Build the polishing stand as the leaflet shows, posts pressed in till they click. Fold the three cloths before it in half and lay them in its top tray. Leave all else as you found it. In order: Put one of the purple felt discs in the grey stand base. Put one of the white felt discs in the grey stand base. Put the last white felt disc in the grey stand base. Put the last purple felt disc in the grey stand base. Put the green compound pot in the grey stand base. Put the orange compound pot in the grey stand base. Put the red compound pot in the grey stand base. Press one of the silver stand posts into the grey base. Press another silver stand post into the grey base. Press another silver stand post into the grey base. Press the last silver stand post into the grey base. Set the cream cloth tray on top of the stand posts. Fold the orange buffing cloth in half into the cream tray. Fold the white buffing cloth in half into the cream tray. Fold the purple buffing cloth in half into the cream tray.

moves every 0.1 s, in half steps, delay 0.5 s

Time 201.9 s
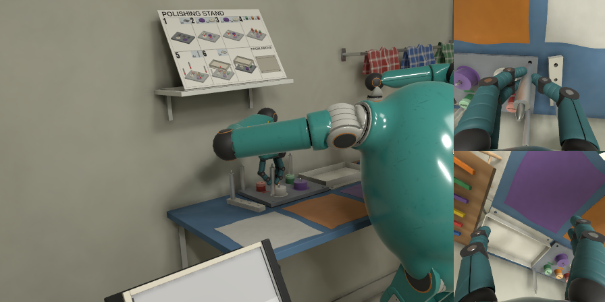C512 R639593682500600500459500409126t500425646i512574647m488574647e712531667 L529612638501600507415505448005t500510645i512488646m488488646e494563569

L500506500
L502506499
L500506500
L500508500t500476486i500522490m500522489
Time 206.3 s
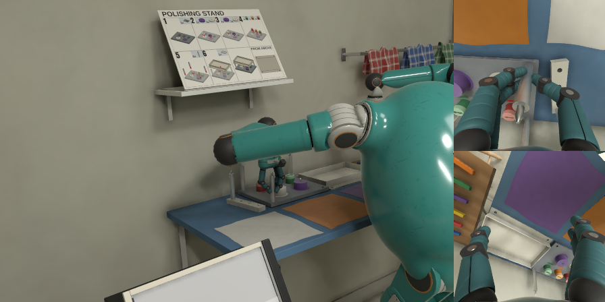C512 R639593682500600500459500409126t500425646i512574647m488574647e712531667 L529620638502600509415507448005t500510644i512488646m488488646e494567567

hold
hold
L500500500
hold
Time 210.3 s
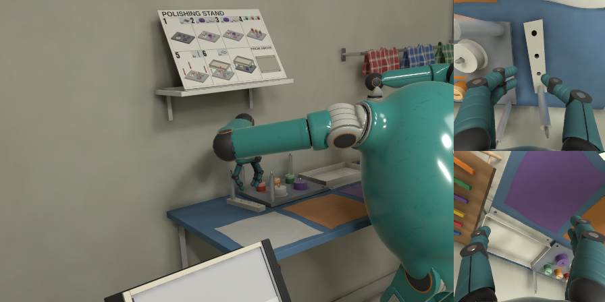C512 R639593682500600500459500409126t500425646i512574647m488574647e712531667 L505617644499600506415502448038t500528645i512473646m488473646e494563568

L480506534
L484504529
L488502521
L494502513
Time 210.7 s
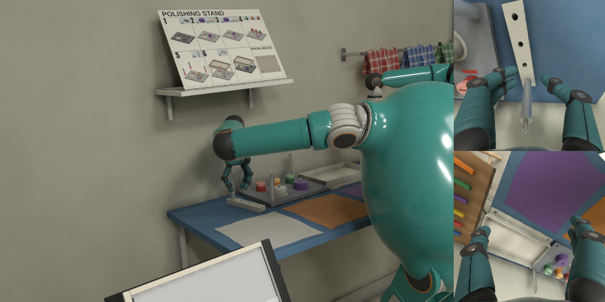C512 R639593682500600500459500409126t500425646i512574647m488574647e712531667 L497618646497600505415500448038t500528645i512473646m488473646e494563569

hold
L498500501
hold
hold
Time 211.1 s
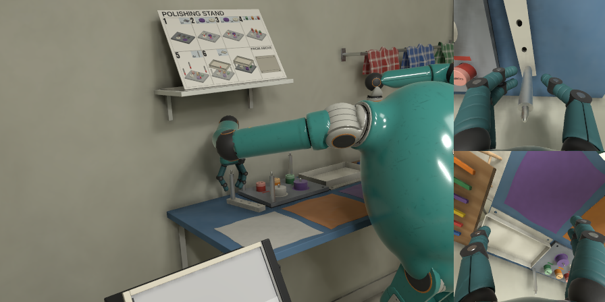C512 R639593682500600500459500409126t500425646i512574647m488574647e712531667 L493618654498600505415500448038t500528645i512473646m488473646e496565576

hold
Lt500496500i500505500m500504500
hold
Lt500496500m500504500
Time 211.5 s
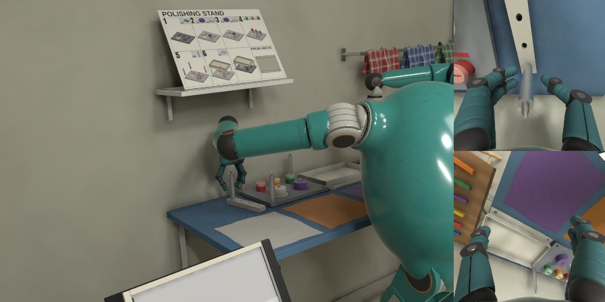C512 R639593682500600500459500409126t500425646i512574647m488574647e712531667 L492619654497600505415500448038t500528645i512473646m488473646e497565577

Lt500496500i500505500m500504500
Lt500496500i500505500m500504500
Lt500496500m500504500
Lt500496500i500505500m500504500
Lt500496500i500505500m500504500
Lt500496500i500505500m500504500
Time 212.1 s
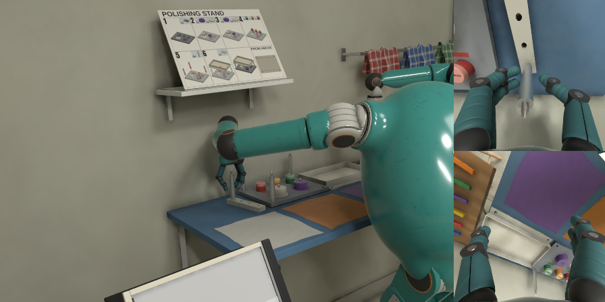C512 R639593682500600500459500409126t500425646i512574647m488574647e712531667 L492619654497600505415500448031t500524645i512477646m488476646e497565577

Lt500496500i500505500m500504500
Lt500496500i500505500m500504500
Lt500496500i500505500m500504500
Lt500501500i500501500m500504500
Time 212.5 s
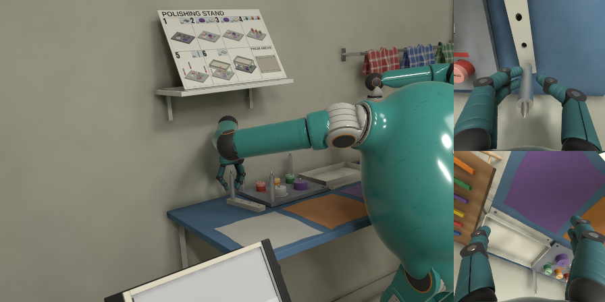C512 R639593682500600500459500409126t500425646i512574647m488574647e712531667 L492619654497600505415500448021t500520645i512482646m488481646e497565577

Lt500496498i500504498m500503499
Lt500485494i500512495m500510496
Lt500475487i500518491m500517492
Lt500481491i500514494m500514494
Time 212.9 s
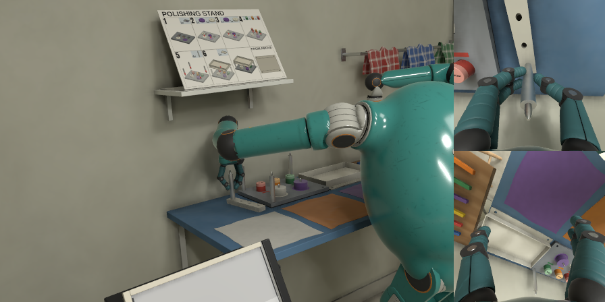C512 R639593682500600500459500409126t500425646i512574647m488574647e712531667 L492619654497600505415500448012t500515645i512487647m488485646e497565577

Lt500482491i500514494m500515493
hold
hold
L500492500
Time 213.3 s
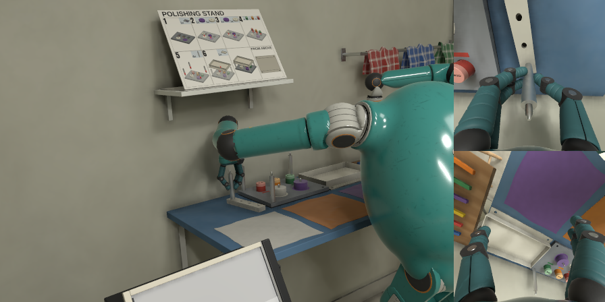C512 R639593682500600500459500409126t500425646i512574647m488574647e712531667 L492619654497600505415500448008t500514645i512490646m488487646e497565577

L500482500
L500468500
L503458501
L510450503t500481491i500514494m500517493
L521450506t500479489i500517492m500519491
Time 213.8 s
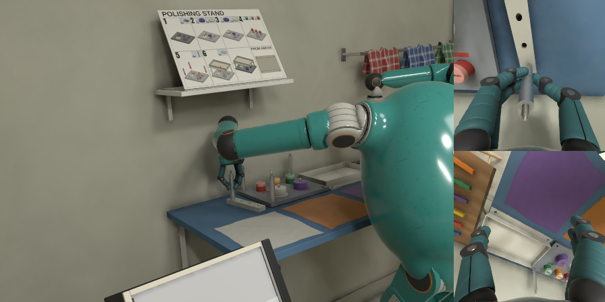C512 R639593682500600500459500409126t500425646i512574647m488574647e712531667 L492619654497600505415500448006t500512644i512491646m488487646e497565577

L539464510t500476487i500519491m500521490
L554480515t500475486m500522489
L560488515
L560490515
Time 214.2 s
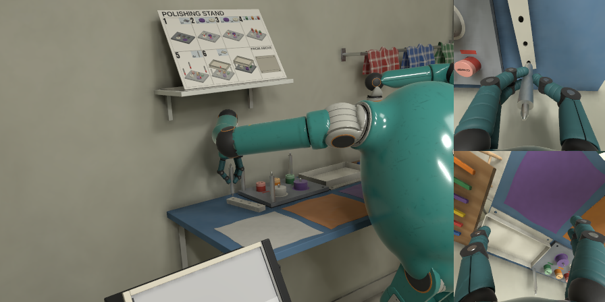C512 R639593682500600500459500409126t500425646i512574647m488574647e712531667 L493611655497600505415500448006t500512644i512491646m488487646e496563578

L560492515
L560492515
L562492515499502498500
L561494513499506498500
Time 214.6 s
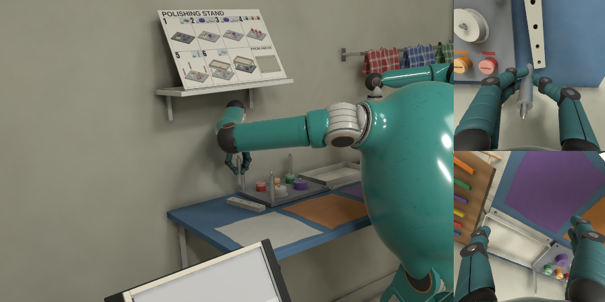C512 R639593682500600500459500409126t500425646i512574647m488574647e712531667 L502605657497600505415500448005t500511644i512491646m488487646e497561581

L563498512499508498500
L563500510499510498500
L560500509499510498500
L563498510501510497500e512494523
